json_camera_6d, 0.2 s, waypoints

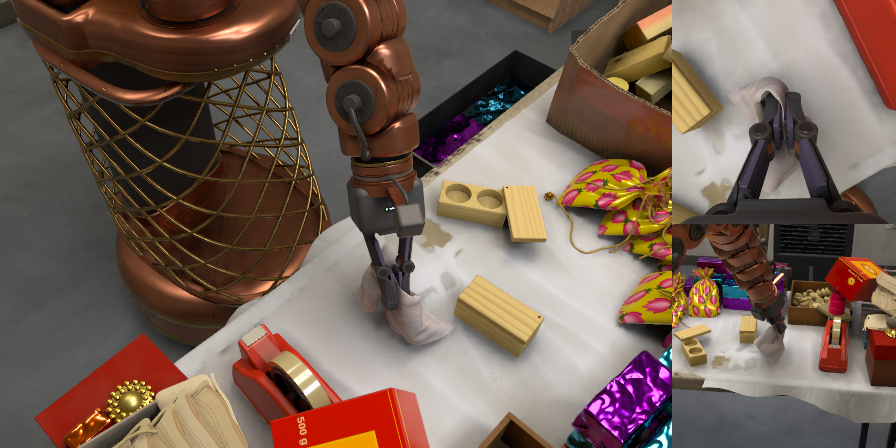R 66 77 691, 13 93 35, -97 19 -15, 2. Camera 1413, 0 -64 -77
{"arm": {"position": [0.066, 0.077, 0.691], "rotation": [0.206, 0.321, -0.924, -0.970, 0.190, -0.150], "gripper": 0.002}}

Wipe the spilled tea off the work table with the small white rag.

{"arm": {"position": [0.066, 0.077, 0.691], "rotation": [0.205, 0.321, -0.924, -0.970, 0.189, -0.150], "gripper": 0.000}}
